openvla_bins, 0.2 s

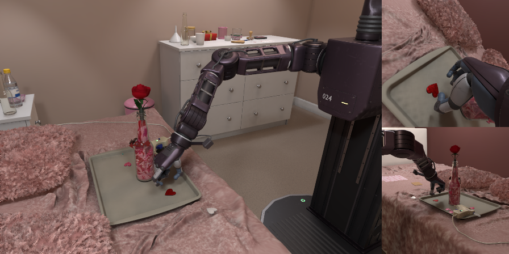R -66 164 788, -2 91 40, -79 23 -56, 24, tips 13 14 90, 13 65 91, 5 36 63, -9 34 56, -18 33 50. Camera 514, 1 -91 -42

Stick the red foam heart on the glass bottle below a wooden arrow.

128 139 132 128 127 128 78 128 128 128 128 128 128 128 128 128 128 128 128 128 128 128
